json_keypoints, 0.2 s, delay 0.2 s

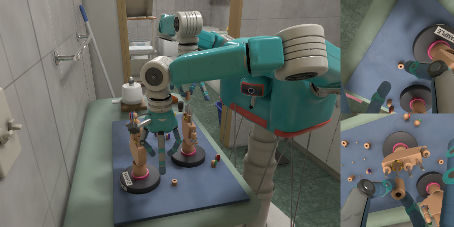R 406 28 258, -1 0 -100, 96 30 -1, 12, tips 0 -12 123, 83 0 119, 0 13 123, -77 0 121. L 569 191 169, 0 0 -100, 93 -36 0, 30, tips 0 22 123, 96 0 108, 0 -21 123, -96 0 108. Base. Camera 767 699 526, -37 -83 -41, -91 41 -1
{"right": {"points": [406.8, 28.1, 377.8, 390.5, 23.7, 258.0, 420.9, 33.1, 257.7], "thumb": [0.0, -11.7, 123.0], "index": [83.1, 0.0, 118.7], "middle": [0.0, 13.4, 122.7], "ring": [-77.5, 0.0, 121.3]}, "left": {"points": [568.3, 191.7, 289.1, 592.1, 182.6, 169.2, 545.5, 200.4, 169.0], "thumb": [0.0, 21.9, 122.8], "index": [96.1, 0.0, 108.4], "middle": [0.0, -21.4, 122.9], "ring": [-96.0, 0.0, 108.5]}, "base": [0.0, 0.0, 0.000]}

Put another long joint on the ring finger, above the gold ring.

{"right": {"points": [407.8, 26.9, 361.1, 394.4, 24.3, 241.4, 414.0, 30.4, 240.8], "thumb": [0.0, -2.9, 118.3], "index": [83.0, 0.0, 118.8], "middle": [0.0, 0.6, 116.0], "ring": [-77.4, 0.0, 121.4]}, "left": {"points": [568.3, 191.7, 289.2, 592.3, 182.4, 169.3, 545.2, 200.4, 169.1], "thumb": [0.0, 22.1, 122.9], "index": [95.8, 0.0, 108.6], "middle": [0.0, -20.9, 122.7], "ring": [-95.7, 0.0, 108.8]}, "base": [-0.2, 0.0, -0.001]}
